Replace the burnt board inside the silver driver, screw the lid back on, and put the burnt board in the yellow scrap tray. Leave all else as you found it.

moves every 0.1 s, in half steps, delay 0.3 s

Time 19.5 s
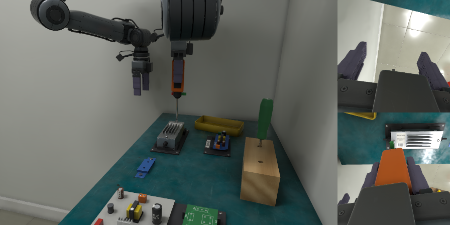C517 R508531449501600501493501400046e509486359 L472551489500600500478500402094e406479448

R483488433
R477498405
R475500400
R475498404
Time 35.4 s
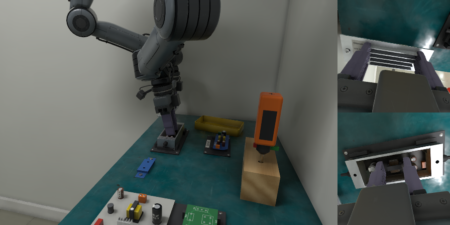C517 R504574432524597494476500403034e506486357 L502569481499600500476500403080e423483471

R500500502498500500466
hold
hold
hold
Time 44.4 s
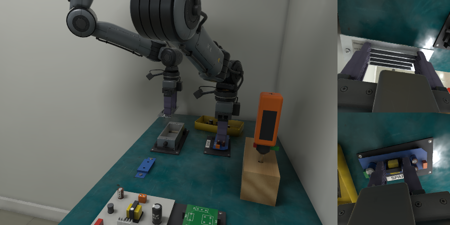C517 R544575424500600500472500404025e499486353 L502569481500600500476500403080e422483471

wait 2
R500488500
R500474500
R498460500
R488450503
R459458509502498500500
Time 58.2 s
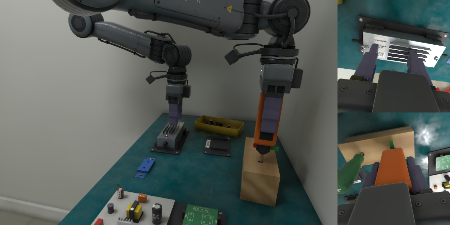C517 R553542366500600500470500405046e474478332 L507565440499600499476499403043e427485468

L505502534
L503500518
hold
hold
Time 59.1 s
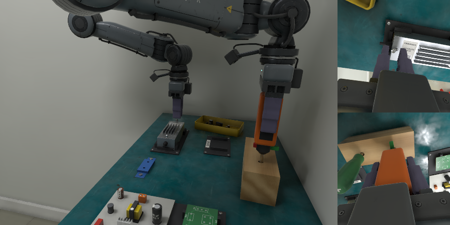C517 R553542366500600500470500405046e474478332 L509565451500600500476500403019e426484469

L500508500
L500510498e509498509
L500510498
L500510500
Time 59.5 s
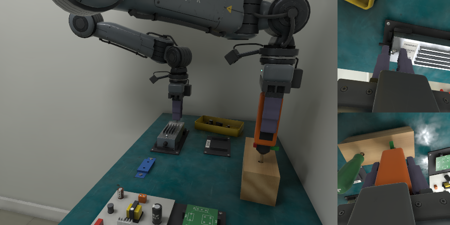C517 R553542366500600500470500405046e474478332 L508567451500600500476500403019e427484470

hold
L500502498
L500500496
L500498496
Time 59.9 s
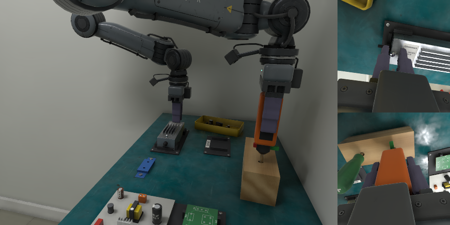C517 R553542366500600500470500405046e474478332 L508569450500600500476500403019e428484471

L500496498
L500496498
L500496496
L500496496
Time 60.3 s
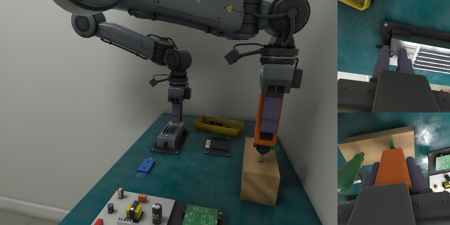C517 R553542366500600500470500405046e474478332 L508569449500600500476500403019e428484471

L498496496
L498498496
L500498496
L500498496
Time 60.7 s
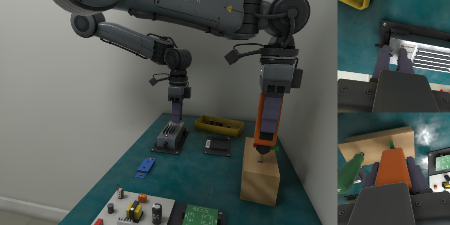C517 R553542366500600500469500405046e474478332 L508568449500600500476500403019e427484471

L498498496
L498500494
hold
hold
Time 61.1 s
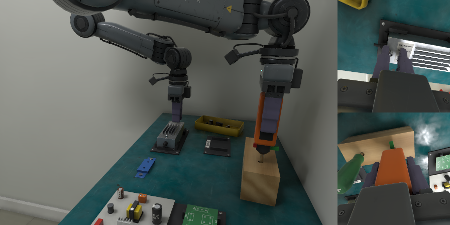C517 R553542366500600500470500405046e474478332 L508567448500600500476500403019e427484471

hold
R500482500 L500484500
R500462500 L498468502498502496540
R502436498 L496458504493506486540
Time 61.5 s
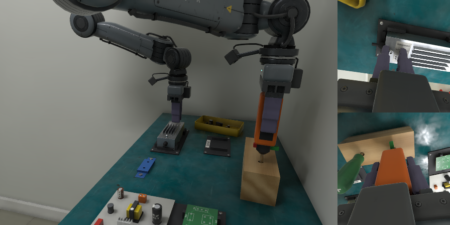C517 R553542366500600500470500405046e474478332 L508567447500600500476500403019e427484471

R500416502 L493456511488508479540
R495408512500496500500 L491462513486510473540
R488412525500490500500 L491468511486512471540
R474428554500478500500 L491470513486512471540
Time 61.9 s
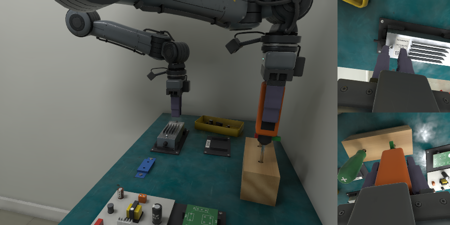C517 R553531366500600500470500405046e480476320 L507560448507600497473499404019e419482470

R459450575500468500500 L491472513486512473540
R454476584500466500500 L491472513486512473540e451464544
R452498588502464502500 L489470511486512471529e451460544
R454510590502464502500 L489470513486512471500
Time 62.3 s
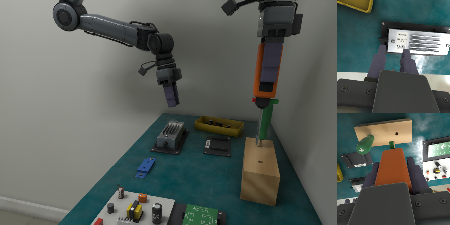C517 R549514375500600499482499402046e493475309 L505553451527595484464495407044e406476479

R452516590502464500500 L489470511486512471500
R454518590502464500500 L491468511486512471500
R454518590502464502500 L489468511486512471500
R453518592500464502500 L489468513486510471500
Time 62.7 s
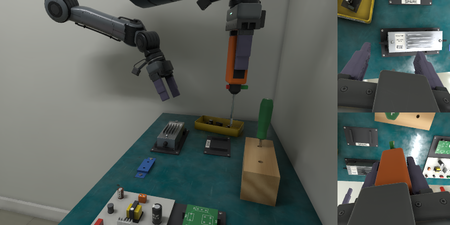C517 R538514393500600499508499400046e503479315 L502546453545585471454494411080e396467488

R453518592500464500500 L489468513486510471500
R455516592502462500500 L489468511486512471500
R454516590502462502500 L487468509486512473500
R452518590502464502500 L489474511488510477500
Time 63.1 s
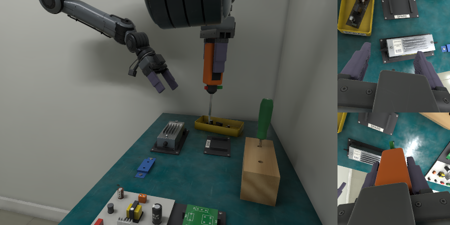C517 R527519413500600499535499406046e508484330 L500539456559569458446496416080e390459493

R452518590502464500500 L493480509491508483500
R454516588502464500500 L496488504495504490500
R456514583500466500500
R465510563500474500500
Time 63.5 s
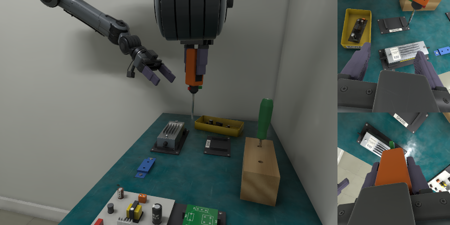C517 R517523432500600499560499420046e508486347 L497532458567553447438500421080e388454496

R479506542502484500500
R491502519502492502500
R496498506
R498498502500500500500
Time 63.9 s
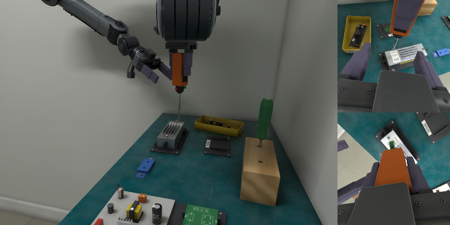C517 R509526448501600499577499436046e507486360 L497531459568550446437500422080e387454496

R500498500
L502502498
L507506489
L515514481
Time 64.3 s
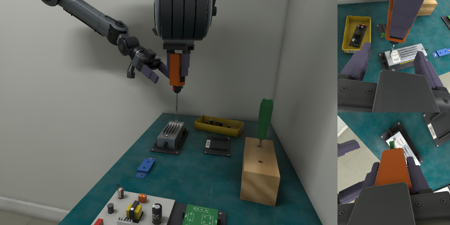C517 R508527450500600500578500437046e506486360 L497531459568550446437500422080e387454496

L528522472
L538530465
R502498500 L539530463
L536528467
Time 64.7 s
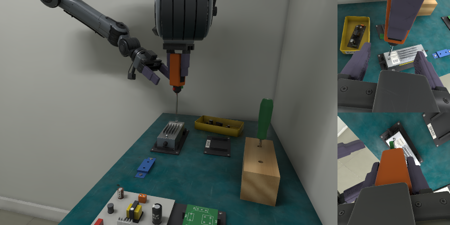C517 R508527450500600500578500437046e506486360 L499534456568550446437500422080e390459494

L522520474
L505510480
L493504484
L489500489
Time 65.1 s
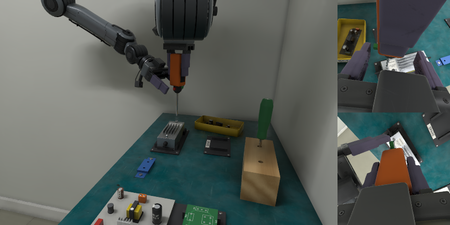C517 R508527450500600500578500437046e506486360 L508540448568550446437500422080e396466488

L490496501
L491490517
L484482529
L477476536
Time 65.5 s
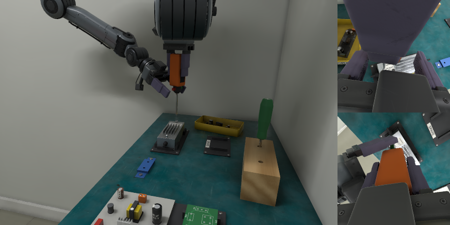C517 R508527450500600500578500437046e506486360 L507541445568550446438500422080e395466487

L467470541
L461468539
L466476531
L479484520
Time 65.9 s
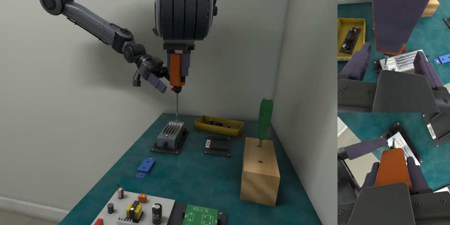C517 R508527450500600500578500437046e506486360 L502536452568550446438500422080e391459493

L493492509
hold
hold
R500504498
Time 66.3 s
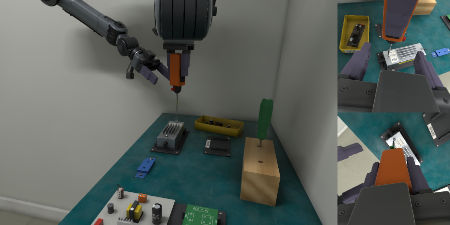C517 R508527450500600500578500437046e506486360 L496532457567550446437500422080e387453496

R502510496
R502514494
R502512498
R500506500
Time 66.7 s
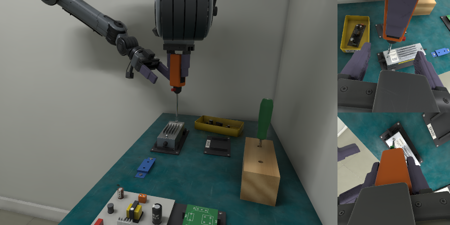C517 R508528449500600500578500437046e506486360 L496532457568550446437500422080e387453496

hold
hold
hold
R500504500
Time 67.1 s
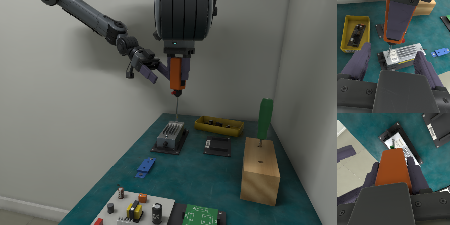C517 R508530449500600500578500437046e506486359 L496532457568550446437500422080e387453496

R500508502
R500504504
R500498506
R500498506
R500498504
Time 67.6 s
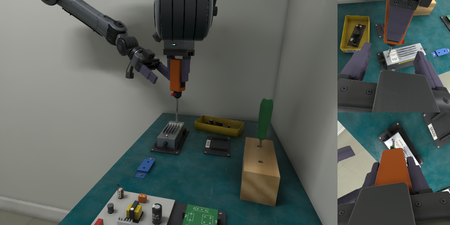C517 R508531449500600500578500437046e506486359 L496532457568550446437500422080e387453496

hold
R498498500
R498498498
R500498496
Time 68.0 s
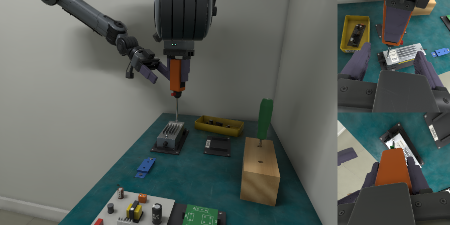C517 R508531450500600500578500437046e506486360 L496532457568550446437500422080e387453496

R504498496
R504498498
R504500502
hold
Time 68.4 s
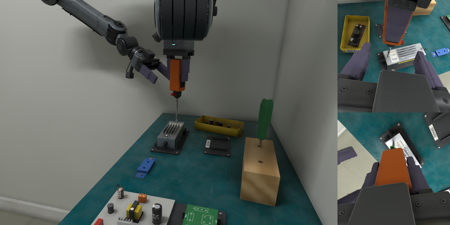C517 R508531449500600501578500437046e506486359 L496532457568550446437500422080e387453496

R500500502
R498498500
hold
R500498500
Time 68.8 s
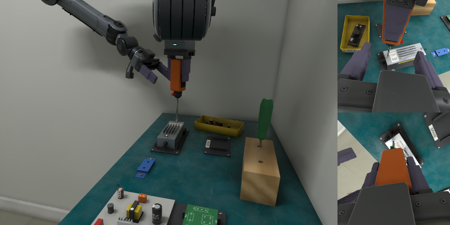C517 R508531450500600500578500437046e506486360 L496532457568550446437500422080e387453496

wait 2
R500502500
R500506500
R500510500
R500512500
R500514498
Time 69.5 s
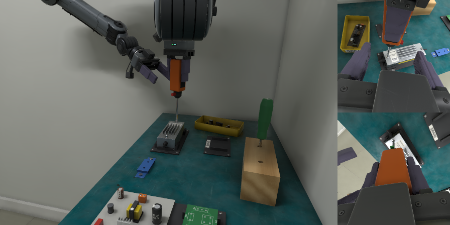C517 R508531450500600500578500437046e506486360 L496532457568550446437500422080e387453496

hold
hold
hold
R500514498
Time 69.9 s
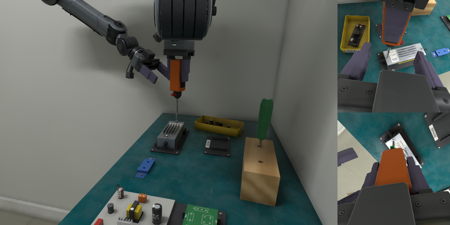C517 R508532450500600499578500437046e506486360 L496532457568550446437500422080e387453496

hold
hold
hold
R502514498
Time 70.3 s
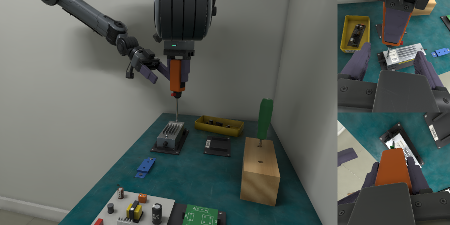C517 R508532450500600499578500437046e506486360 L496532457568550446437500422080e387453496

hold
R500514498
hold
R500514496
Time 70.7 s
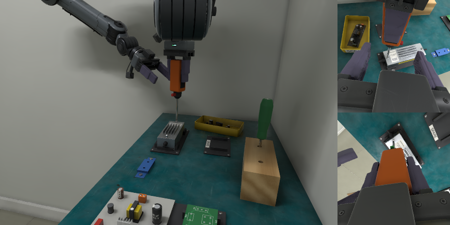C517 R508532450500600499578500437046e506486360 L496532457568550446437500422080e387453496

hold
R500514498
hold
hold
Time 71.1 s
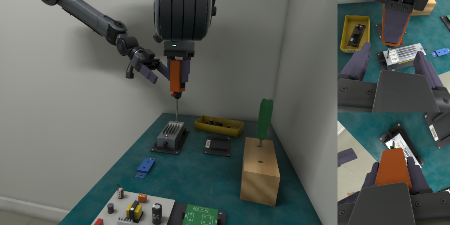C517 R508532450500600500578500437046e506486360 L496532457568550446437500422080e387453496

R500514498
hold
hold
hold
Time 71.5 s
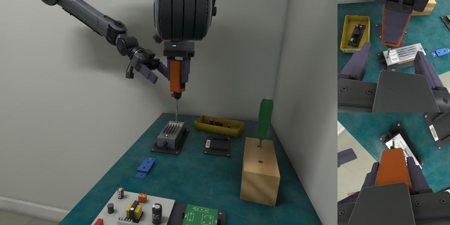C517 R508532450500600499578500437046e506486360 L496532457568550446437500422080e387453496

hold
hold
R502514496
hold
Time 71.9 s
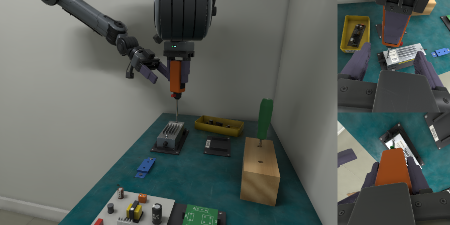C517 R508533450500600499578500438046e506486360 L496532457568550446437500422080e387453496

R500514498
hold
hold
hold
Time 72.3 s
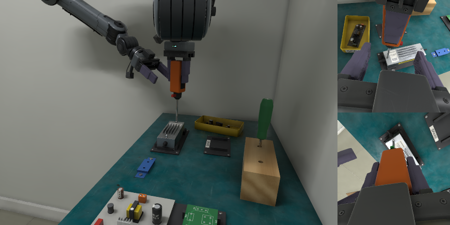C517 R508533450500600500579500439046e505486360 L496532457568550446437500422080e387453496

hold
hold
hold
R500512496500500498500
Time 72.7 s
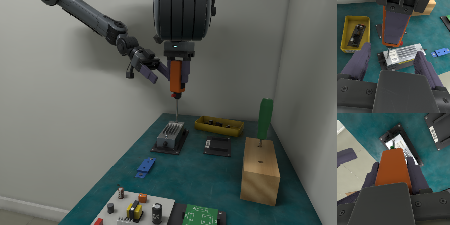C517 R508533450500600500579500439046e506486360 L496532457568550446437500422080e387453496

R500510496500494498500
R502508496500488500500
R502504496500486500500
R500498498
R500488498 L500500498
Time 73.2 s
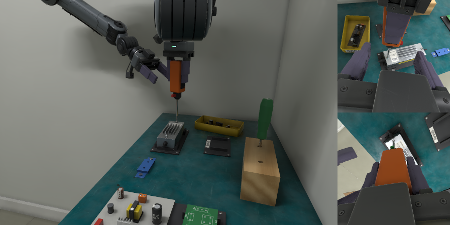C517 R508533450500600500582500443046e505486360 L496532458568550446437500422080e387453496

R500472496 L497500488
R497462488 L494500472
R489472455500504500500 L488500449
R482488421500506500500 L485500429
